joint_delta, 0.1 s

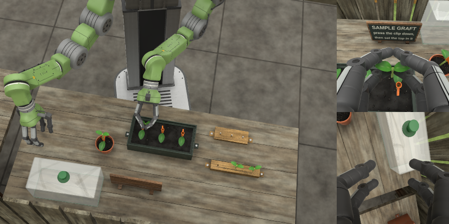R joints 39 29 38 59 142 146 118, 577 -491 253, 37 14 -92, 85 -45 27, 53, tips 18 -35 147, 18 34 147, -18 34 147, -18 -34 147. L joints -42 -26 63 74 -5 -72 139, 542 -97 185, 79 -22 -57, -27 -96 -1, 0, tips 18 6 146, 18 -7 146, -18 -9 146, -18 9 147. Torso joints 781. Base. Camera 1272 -168 1817, -43 9 -90, 12 99 4

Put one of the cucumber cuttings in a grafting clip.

R500499501501500501500501t500500500i500500500m500500500r500500500 L482504498497495500512501t500498499i500503499m500504498r500496498
